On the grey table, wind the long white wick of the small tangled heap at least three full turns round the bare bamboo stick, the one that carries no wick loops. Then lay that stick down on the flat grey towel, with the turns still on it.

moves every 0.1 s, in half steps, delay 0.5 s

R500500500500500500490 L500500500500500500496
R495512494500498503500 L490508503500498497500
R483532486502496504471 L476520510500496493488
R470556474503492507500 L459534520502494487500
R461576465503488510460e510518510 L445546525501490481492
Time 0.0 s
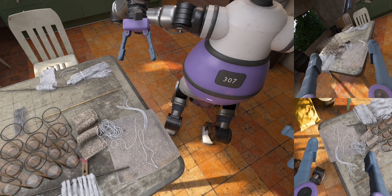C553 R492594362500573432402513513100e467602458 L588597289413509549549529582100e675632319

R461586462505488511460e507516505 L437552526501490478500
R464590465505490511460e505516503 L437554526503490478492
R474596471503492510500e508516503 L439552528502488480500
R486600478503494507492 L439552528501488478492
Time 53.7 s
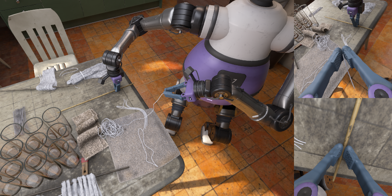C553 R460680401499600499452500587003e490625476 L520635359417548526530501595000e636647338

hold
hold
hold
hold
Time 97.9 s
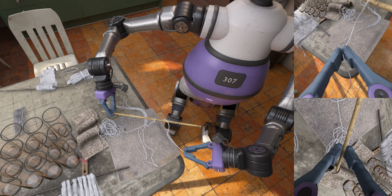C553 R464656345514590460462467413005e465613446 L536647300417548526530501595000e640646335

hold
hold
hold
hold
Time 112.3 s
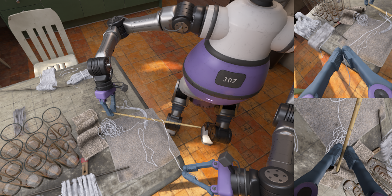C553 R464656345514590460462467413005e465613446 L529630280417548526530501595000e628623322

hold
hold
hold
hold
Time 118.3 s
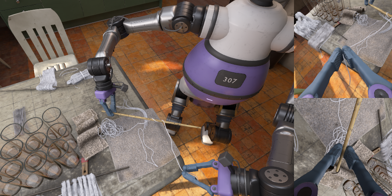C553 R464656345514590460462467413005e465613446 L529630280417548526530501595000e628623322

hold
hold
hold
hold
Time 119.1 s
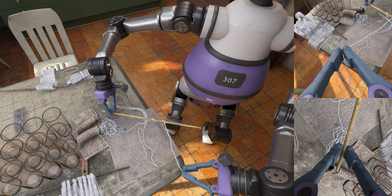C553 R464656345514590460462467413005e465613446 L529630280417548526530501595000e628623322

hold
hold
hold
hold
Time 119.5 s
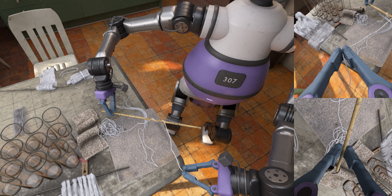C553 R464656345514590460462467413005e465613446 L529630280417548526530501595000e628623322

hold
hold
hold
hold
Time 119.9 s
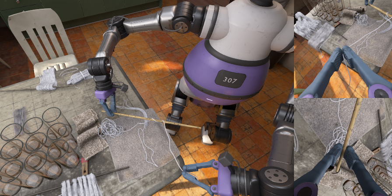C553 R464656345514590460462467413005e465613446 L529630280417548526530501595000e628623322

hold
L510530503
L523564509
L535584520e539562521
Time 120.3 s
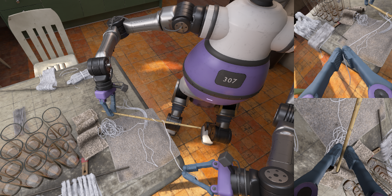C553 R464656345514590460462467413005e465613446 L529630280417548526530501595000e628623322

Re503508500 L540590533e548572529
L542586547e551578541
L543578560
L544566573
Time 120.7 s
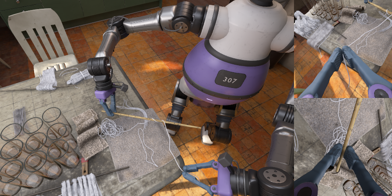C553 R464656345514590460462467413005e465613446 L531637281417548526530500595000e630628324

L544554583
L543540592
L542526596
L537508600
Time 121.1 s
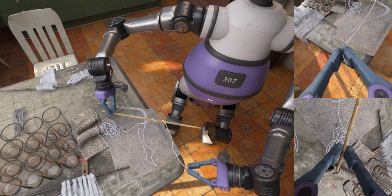C553 R464656345515590460462468413005e465614446 L540656291416548526530501595000e642645332

L533494602
L526476602
L521462598
L514446591
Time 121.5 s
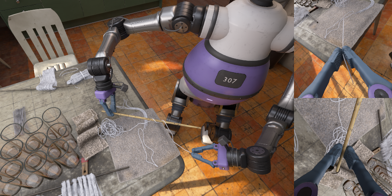C553 R464656345515590460462468413005e465614446 L549665308416548526530501595000e652656343

L510434583
L501420572
L494410560
L486402544e446488469
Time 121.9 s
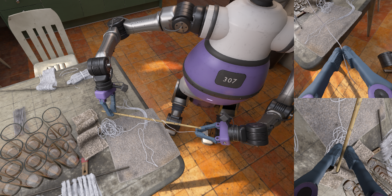C553 R464656345515590460462467413005e465614446 L556660333416548526530501595000e664665360

L479398529e439474444
L472398512e427462433
L466398496e424450427
L462404478e433436415
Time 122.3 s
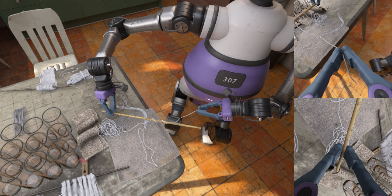C553 R464656345514590460462467413005e465614446 L557643349416549526530501595000e660665363

L458410463e437430423
L455418446e441432441
L453430432e453432449
L455448419e472434450
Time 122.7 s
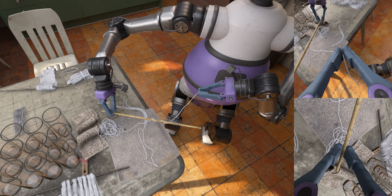C553 R464656345514590460462467413005e465614446 L551621353417549526530501595000e645657349

L456462410e480440456
L459480402
L465498397
L473518397
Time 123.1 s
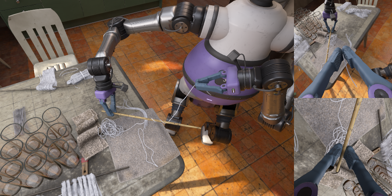C553 R464656345514590460462467413005e465614446 L541602341417549527531500595000e632641334

L479536399
L486556406
L493572414
L502584428
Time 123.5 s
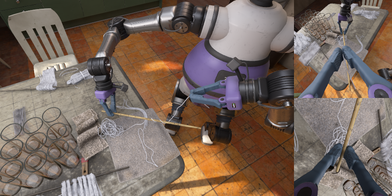C553 R464656345514590460462467413005e465614446 L532597320417549527531500595000e628629326

L511594444
L518602464
L526606481
L530604502
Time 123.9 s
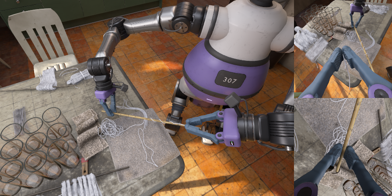C553 R464656345514590460462467413005e465614446 L529608300417548527531500595000e629626323

L537600521
L540590541
L543580557
L542562576e559562554
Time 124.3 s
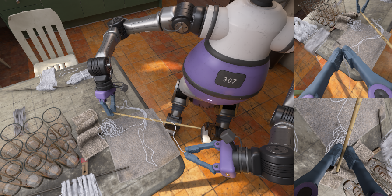C553 R464656345514590460462467413005e465614446 L532627291417548527531500595000e632631325

L541546588
L538526595
L533506602
L526482602e524534563
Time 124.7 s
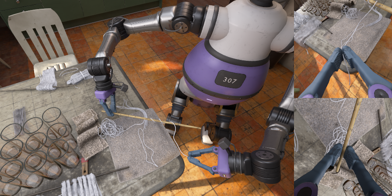C553 R464656345515590460462468413005e465614446 L541650299416548526530501595000e643649336

L519462597e511526554
L509442587
L502426577
L492412560
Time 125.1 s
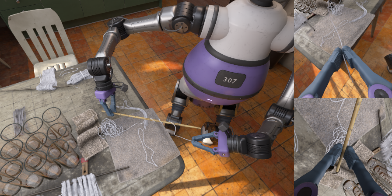C553 R464656345515590460462467413005e465614446 L549656320416548526530501595000e656660350

L482402539e453476459
L474398516e440462443
L468398497e435448432
L461406472e445436419
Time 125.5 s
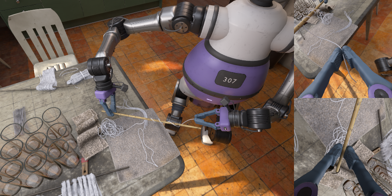C553 R464656345514590460462467413005e465614446 L552644340416548526530501595000e656664358

L459416451e450430425
L458432431e453434442
L460450418
L466472417
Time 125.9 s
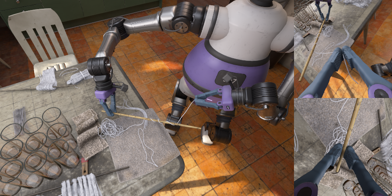C553 R464656345514590460462467413005e465614446 L547622345417549526530501595000e643656347

L475490428
L486500458
hold
hold
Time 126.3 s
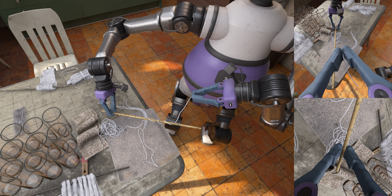C553 R464656345514590460462467413005e465614446 L538607330417549527531500595000e633641333

hold
hold
L501500498
hold
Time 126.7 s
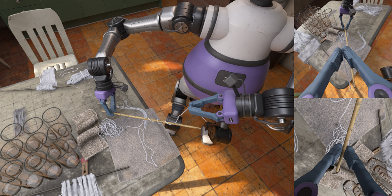C553 R464656345514590460462467413005e465614446 L534606321417548527531500595000e631636330

hold
hold
hold
hold
